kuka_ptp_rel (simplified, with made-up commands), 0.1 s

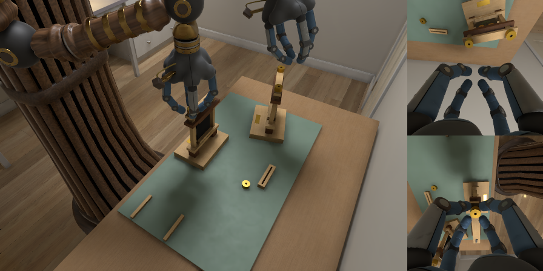R joints 18 -7 -41 115 -5 -109 -102, 444 -59 235, 0 0 -100, -54 84 0, 32, tips 0 -26 178, 25 0 178, 0 26 179, -26 0 179. L joints 58 40 -93 110 27 -85 -3, 674 160 329, 39 -6 -92, -59 75 -29, 26, tips 0 23 178, 23 0 179, 0 -23 179, -23 0 179. Torso joints 692. Base. Camera 714 -577 720, -29 64 -72, 92 40 -2

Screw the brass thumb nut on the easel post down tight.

R: PTP_REL {A1 -1.28, A2 0.31, A3 1.17, A4 -0.22, A5 0.31, A6 -0.02, A7 -10.41}
R: GRIP(31.5)
L: GRIP(26.6)
